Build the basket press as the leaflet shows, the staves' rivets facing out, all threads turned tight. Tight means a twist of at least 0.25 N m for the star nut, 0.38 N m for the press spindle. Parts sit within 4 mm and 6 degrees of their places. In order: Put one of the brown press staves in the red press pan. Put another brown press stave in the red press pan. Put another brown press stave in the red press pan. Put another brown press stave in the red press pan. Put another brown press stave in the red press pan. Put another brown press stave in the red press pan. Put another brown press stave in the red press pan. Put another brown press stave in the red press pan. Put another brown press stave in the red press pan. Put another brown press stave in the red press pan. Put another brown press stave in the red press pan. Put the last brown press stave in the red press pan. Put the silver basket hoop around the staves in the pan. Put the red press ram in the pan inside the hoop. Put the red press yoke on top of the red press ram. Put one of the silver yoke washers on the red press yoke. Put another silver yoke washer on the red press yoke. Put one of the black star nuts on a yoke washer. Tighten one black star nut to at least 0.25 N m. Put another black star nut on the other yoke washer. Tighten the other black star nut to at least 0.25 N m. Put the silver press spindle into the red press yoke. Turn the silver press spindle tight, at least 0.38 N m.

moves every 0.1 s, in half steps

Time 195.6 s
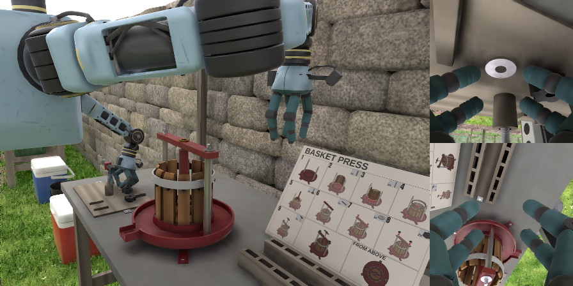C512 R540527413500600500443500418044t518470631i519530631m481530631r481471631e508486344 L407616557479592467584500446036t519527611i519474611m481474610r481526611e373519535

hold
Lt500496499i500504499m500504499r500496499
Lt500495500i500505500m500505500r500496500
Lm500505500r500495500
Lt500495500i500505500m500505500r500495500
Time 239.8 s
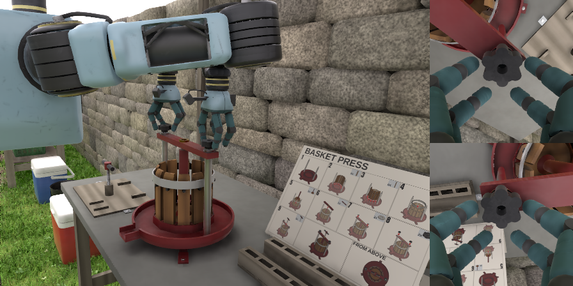C512 R503542457500600500452500588047t519467630i519531630m481521629r481479629e514483381 L463543511500600500403500526049t519533631i519468631m481478629r481521629e392497538

Rt500500501i500502501m500512503r500488503 Lt500501500m500488503r500512503
Rr500493502 Lt500498500m500493501r500507501
Rm500505501r500496501 Lr500504500
R497500501500484500500 L497500498500484500500
R495500504500454500500r500498500 L491500500500454500500m500499500
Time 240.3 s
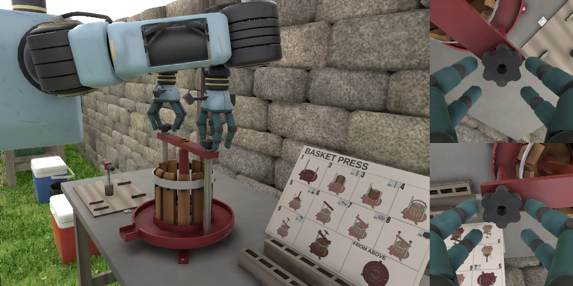C512 R502542457500600500448500586046t519469631i519532631m481531631r481470631e514483381 L463543511500600500402500521048t519532631i519468631m481469631r481531631e392497538

R489500507500418500500 L485500498500416500500r500501500
R483500509501386498500 L480498495500386500500
R479498509501364498500 L479498493500366500500
R477498508500354500500 L479498488500356500500
R476498502500350500500 L481500485500350500500
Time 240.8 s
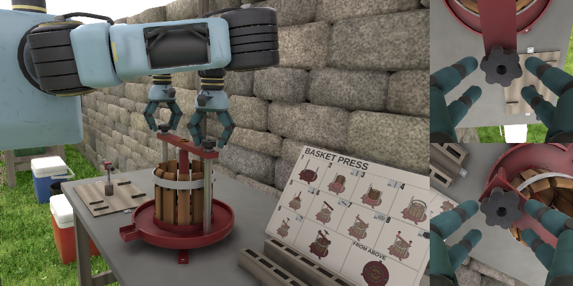C512 R499542459500600500402500518046t519469631i519532631m481531631r481469631e514485384 L459542511500600500419500442048t519532631i519468631m481469631r481531631e389497539

R476500498500350500500 L484500479500350500500
R477500492500350500500 L488498477500350500500
R477500487500350500500e500502500 L493498475500350500500
R480498482500350500500 L498498476500348500500
R484498479500350500500 L502500476500348500500
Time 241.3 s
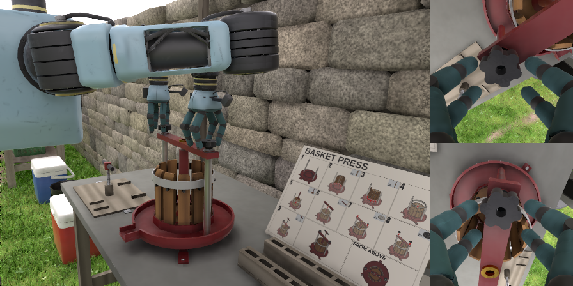C512 R495542457500600500436500423046t519469631i519532631m481531631r481469631e514486384 L457542506500600500512500401048t519532631i519468631m481469631r481531631e388498539

R490498478500350500500 L507500476500348500500e517496498
R493500475500350500500 L512500479500350500500
R498500476500350500500 L515498481500350500500
R503500474500350500500 L518498485500350500500
R507498476500350500500e502506480 L519498490500350500500
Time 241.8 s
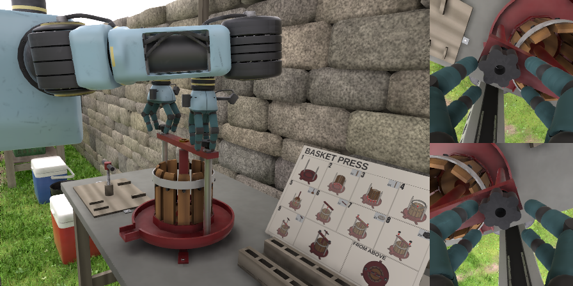C512 R494542453500600500536500407046t519469631i519532631m481531631r481469631e514488380 L460542503500600500592500462048t519532631i519468631m481469631r481531631e393497538

R512498479500350500500e501502482 L522500494500350500500
R514500483500348500500e501502482 L521500500500348500500
R518500485500348500500 L520500505500348500500
R519500490500350500500 L517498510500350500500
R521498496500350500500 L515498513500350500500
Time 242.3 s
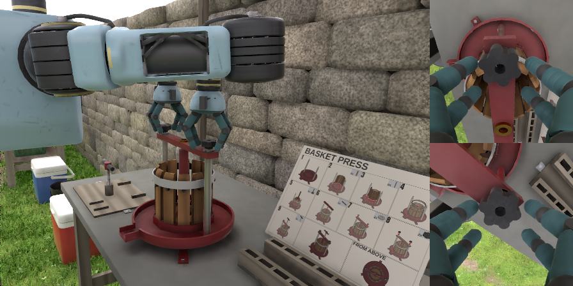C512 R498542450500600500599500486046t519469631i519532631m481531631r481469631e515489375 L465542504500600500578500562048t519532631i519468631m481469631r481531631e396498537

R522500501498350499500 L512498516500350500500
R522498506498350499500 L510498519501350498500e503496499
R518498508500358500500 L504498521501358498500e497494501
R513498510500372500500 L501500519500372500500
R509500508500404500500t500512500i500488500m500488500r500512500 L498500512500404500500t500488500i500512500m500512500r500489500
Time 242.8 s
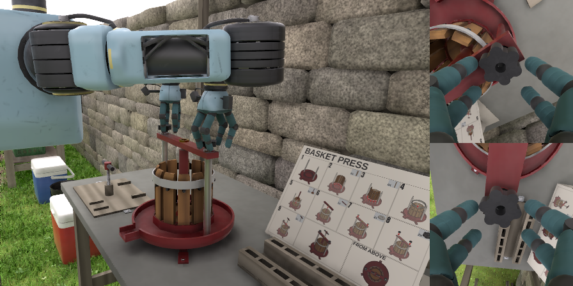C512 R502542452500600500566500575045t519469631i519531631m481531631r481469631e515490376 L466542508500600500491500600047t519531631i519468631m481469631r481531631e396497537

R504500505500442500500 L496500507500442500500
Rt500508500i500489500m500489500r500511500 Lt500489500i500512500m500511500r500489500
Rt500509497i500486495m500487496r500513496 Lt500494497i500510497m500509497r500490497
Rt500521490i500468484m500472486r500528486 Lt500485493i500525489m500522490r500478490
Rt500524488i500464480m500470483r500530483 Li500523490m500518492r500482492
